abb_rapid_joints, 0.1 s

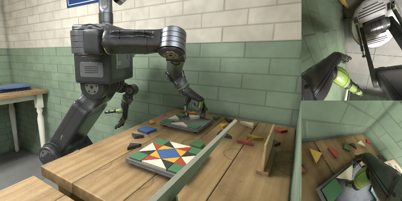R joints 91 1 -115 102 46 -73 109, 428 82 856, 0 0 -100, 99 11 0, 49, tips 15 14 124, 24 78 125, 6 78 125, -10 41 63, -22 40 57. L joints -60 3 -2 141 0 -108 26, -62 194 755, -86 -22 -46, -39 -32 87, 96, tips 15 12 123, 21 -106 124, 4 -106 125, -13 -107 122, -28 -104 102. Torso joints 421. Base. Camera 478 -936 1135, -25 95 -21, 97 26 0
T_ROB_R: MoveAbsJ [90.8,1.4,-115.2,101.9,46.3,-73.4,109.1], vmax, fine, tool0;
T_ROB_R: g_MoveTo 48.7;
T_ROB_R: Set_thumb [15.1,14.3,124.4];
T_ROB_R: Set_index [24.2,78.2,125.3];
T_ROB_R: Set_middle [5.9,77.8,125.5];
T_ROB_R: Set_ring [-9.9,41.2,63.0];
T_ROB_R: Set_little [-21.6,40.2,56.8];
T_ROB_L: MoveAbsJ [-60.3,2.8,-2.2,141.2,0.0,-107.9,26.0], vmax, fine, tool0;
T_ROB_L: g_MoveTo 96.0;
T_ROB_L: Set_thumb [15.0,12.0,123.1];
T_ROB_L: Set_index [21.1,-105.7,124.2];
T_ROB_L: Set_middle [4.0,-106.2,125.3];
T_ROB_L: Set_ring [-12.5,-106.9,121.5];
T_ROB_L: Set_little [-28.1,-104.4,102.2];
Set_torso [421.3];
Set_base [0.0,0.0,0.0];

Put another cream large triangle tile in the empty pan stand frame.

T_ROB_R: MoveAbsJ [90.7,1.5,-115.2,102.2,46.2,-73.6,109.3], vmax, fine, tool0;
T_ROB_R: g_MoveTo 55.0;
T_ROB_R: Set_thumb [15.1,12.1,124.4];
T_ROB_R: Set_index [24.0,81.4,125.3];
T_ROB_R: Set_middle [5.9,82.8,125.5];
T_ROB_R: Set_ring [-9.9,41.2,65.0];
T_ROB_R: Set_little [-21.6,40.2,58.8];
Set_base [-0.1,0.0,0.0];
